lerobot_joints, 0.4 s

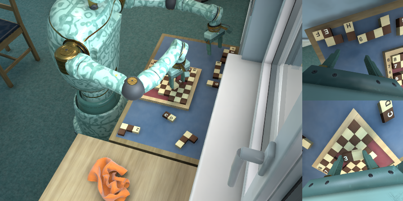R joints 101 17 -90 92 121 -108 -35, 518 -34 77, 0 0 -100, -58 -82 0, 58. L joints 82 38 -59 77 105 -111 38, 642 268 66, 15 -10 -98, -50 -87 1, 75. Torso joints 213. Base. Camera 756 -946 1100, -25 58 -78, 94 33 -5
{"right_j1.pos": 100.8, "right_j2.pos": 16.7, "right_j3.pos": -90.3, "right_j4.pos": 91.5, "right_j5.pos": 121.3, "right_j6.pos": -108.2, "right_j7.pos": -35.4, "right_grip.pos": 53, "left_j1.pos": 81.6, "left_j2.pos": 38.2, "left_j3.pos": -59.1, "left_j4.pos": 76.9, "left_j5.pos": 105.0, "left_j6.pos": -110.8, "left_j7.pos": 38.1, "left_grip.pos": 68, "t1.pos": 212.7, "forward.pos": 0.0, "left.pos": 0.0, "turn_left.pos": 0.0}

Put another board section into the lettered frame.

{"right_j1.pos": 98.0, "right_j2.pos": 2.8, "right_j3.pos": -90.2, "right_j4.pos": 93.6, "right_j5.pos": 119.4, "right_j6.pos": -109.3, "right_j7.pos": -44.0, "right_grip.pos": 44, "left_j1.pos": 85.3, "left_j2.pos": 30.7, "left_j3.pos": -56.9, "left_j4.pos": 50.5, "left_j5.pos": 90.5, "left_j6.pos": -98.2, "left_j7.pos": 39.1, "left_grip.pos": 68, "t1.pos": 212.7, "forward.pos": 0.0, "left.pos": 0.0, "turn_left.pos": 0.0}
